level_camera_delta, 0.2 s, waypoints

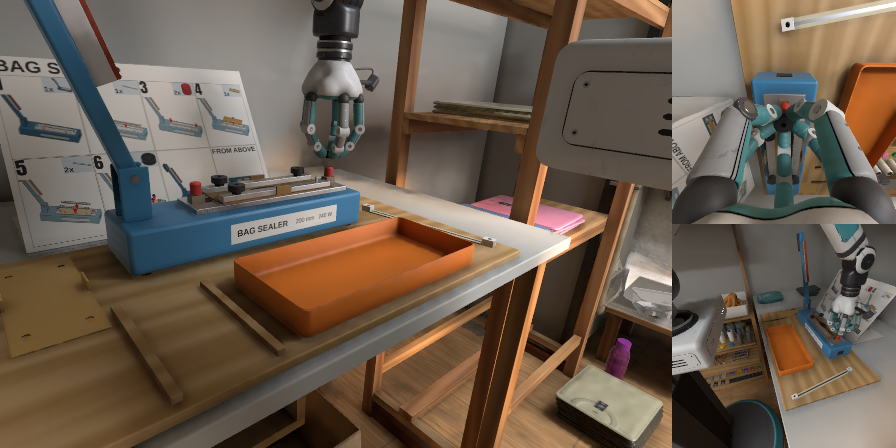R -4 122 738, 1 100 0, -21 0 -98, 18, tips 0 -18 145, 17 -6 145, 10 14 145, -10 14 145, -17 -6 145. Base. Camera 264, 2 33 94, 100 -6 0

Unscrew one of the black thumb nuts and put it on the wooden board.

R522509570500599500486t500509495i488501494m494492495r506492495l514501493 B500500500
